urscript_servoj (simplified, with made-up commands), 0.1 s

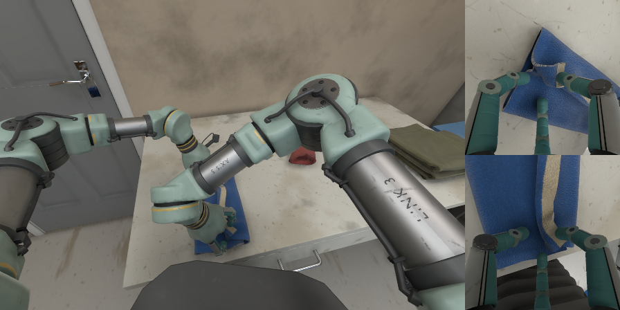R joints 103 -15 -115 107 -121 97 15, 361 67 816, 25 -27 -93, -28 -94 20, 45, tips 0 -32 146, 26 15 146, -27 15 146. L joints 88 37 -101 88 -94 72 -75, 538 126 815, -3 -39 -92, -18 -90 39, 46, tips 0 32 146, 26 -15 146, -26 -15 146. Torso joints 288. Base. Head 6 42. Camera 109 11 1330, 74 8 -67, 10 -99 0
right: servoj([1.7899, -0.2569, -2.0111, 1.8623, -2.1125, 1.6931, 0.2588])
right: rq_move(174)
right: set_thumb([0.000, -0.032, 0.146])
right: set_index([0.026, 0.015, 0.146])
right: set_middle([-0.027, 0.015, 0.146])
left: servoj([1.5385, 0.6390, -1.7698, 1.5394, -1.6349, 1.2597, -1.3148])
left: rq_move(173)
left: set_thumb([0.000, 0.032, 0.146])
left: set_index([0.026, -0.015, 0.146])
left: set_middle([-0.026, -0.015, 0.146])
set_torso([0.288])
set_base([0.000, 0.000, 0.0000])
set_head([0.1042, 0.7327])

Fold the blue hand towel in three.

right: servoj([1.7673, -0.2368, -1.9799, 1.8582, -2.1019, 1.6694, 0.2566])
right: rq_move(170)
right: set_index([0.028, 0.016, 0.146])
right: set_middle([-0.028, 0.016, 0.147])
left: servoj([1.5705, 0.6415, -1.8044, 1.5643, -1.6806, 1.2829, -1.2842])
left: rq_move(170)
left: set_thumb([0.000, 0.032, 0.147])
left: set_index([0.027, -0.016, 0.146])
left: set_middle([-0.027, -0.016, 0.147])
set_base([0.000, 0.000, 0.0001])
